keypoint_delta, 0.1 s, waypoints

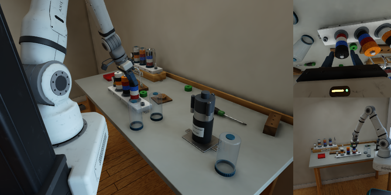R -91 329 880, 33 92 19, -51 0 86, 53. Base. Camera 465, -3 44 90, 100 6 0

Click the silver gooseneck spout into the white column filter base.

R501496501496500502500500494 B501500500
